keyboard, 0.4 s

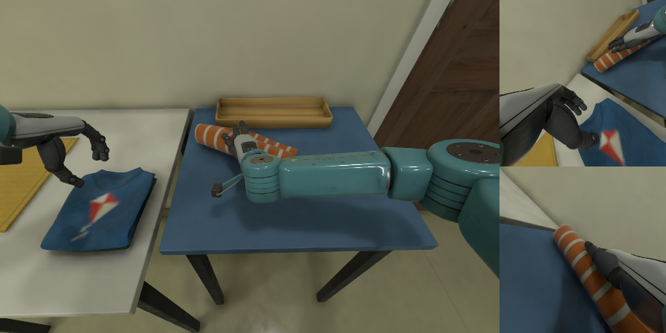R -19 424 403, -7 91 40, -14 -41 90, 29, tips 57 104 73, 27 143 98, 5 153 102. L -296 294 263, 0 100 -1, -16 -1 -99, 49, tips 15 -15 124, 21 -79 125, 4 -79 125. Base. Head 1 48. Camera 423, 0 74 67, 100 0 0

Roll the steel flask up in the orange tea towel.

R> d1 f2 w52 thumb 0 0 1 index 0 0 -1
